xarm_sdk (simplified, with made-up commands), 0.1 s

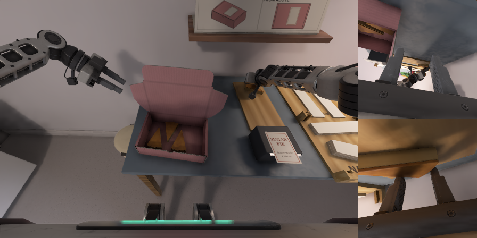R 700 -393 37, 69 -20 -70, 27 96 0, 39. L 524 224 159, 1 -70 -71, 100 2 0, 42. Base. Head 0 53. Camera 114 0 489, 60 0 -80, 0 -100 0
right.set_servo_cartesian([700.0, -393.3, 36.7, -179.7, 45.9, 164.5])
right.set_gripper_position(303)
left.set_servo_cartesian([523.5, 224.2, 159.4, -179.9, 44.7, 91.1])
left.set_gripper_position(321)
base.move(0.0, 0.0, 0.0)
head.move(-0.1, 53.0)

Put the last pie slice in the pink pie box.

right.set_servo_cartesian([672.2, -390.3, 35.8, -180.0, 44.8, 164.3])
right.set_gripper_position(302)
left.set_servo_cartesian([523.8, 224.1, 159.0, -179.9, 44.6, 91.1])
